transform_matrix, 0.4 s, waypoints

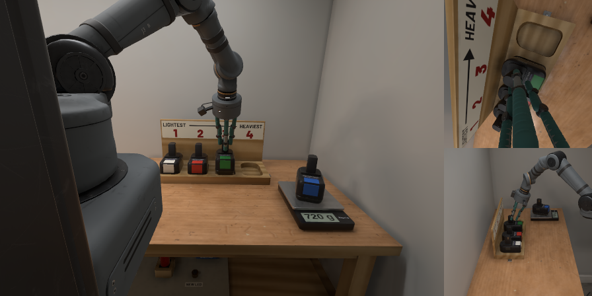R 641 -209 140, 38 -1 -93, -47 -86 -18, 32. Base. Camera -136 -176 363, 95 -2 -30, -2 -100 2
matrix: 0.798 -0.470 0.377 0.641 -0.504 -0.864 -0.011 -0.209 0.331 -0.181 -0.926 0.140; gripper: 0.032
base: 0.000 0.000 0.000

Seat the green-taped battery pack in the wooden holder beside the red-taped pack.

matrix: 0.797 -0.468 0.382 0.641 -0.502 -0.865 -0.012 -0.209 0.336 -0.182 -0.924 0.122; gripper: 0.000
